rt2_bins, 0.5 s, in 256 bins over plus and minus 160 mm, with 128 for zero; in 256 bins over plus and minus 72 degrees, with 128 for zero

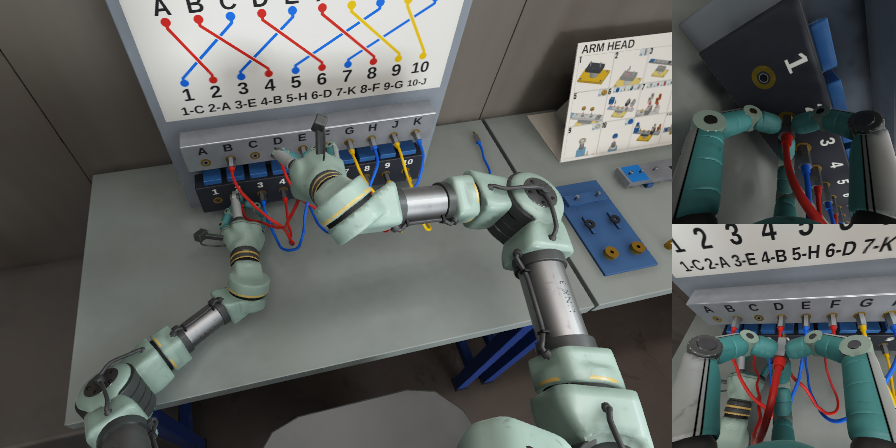R 617 0 1133, 87 14 -47, -18 -81 -56, 9, tips 0 -15 131, 10 4 131, -11 4 131. L 721 126 917, 100 -4 -7, 7 9 99, 14, tips 0 17 131, 12 -5 131, -14 -5 131. Base. Camera 95 76 1698, 55 -16 -82, -23 -97 3

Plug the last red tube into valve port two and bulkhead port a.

0 128 129 128 128 128 128 255 128 128 128 128 128 128 128 128 128 108 136 128 128 128 128 181 128 135 130 137 122 129 119 122 129 128 128 128
